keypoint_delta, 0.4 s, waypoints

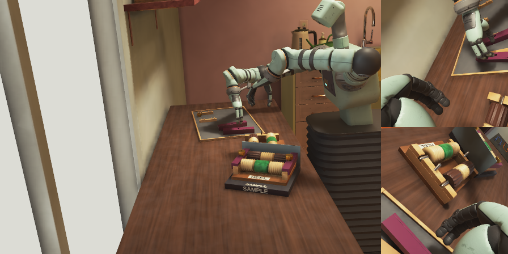R 173 554 1741, 0 99 12, -1 12 -99, 35, tips 13 16 104, 20 63 105, 5 63 105. L 240 423 1518, 0 100 0, 84 0 -55, 52, tips 13 -7 105, 18 -72 105, 3 -71 105. Base. Camera 625, -3 31 95, 100 8 0

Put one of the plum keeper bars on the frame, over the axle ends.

R497525497502500499499501508t500501500i500499500m500499500 L500500501504499497496499502t500500500i500501500m500500500 B500500500
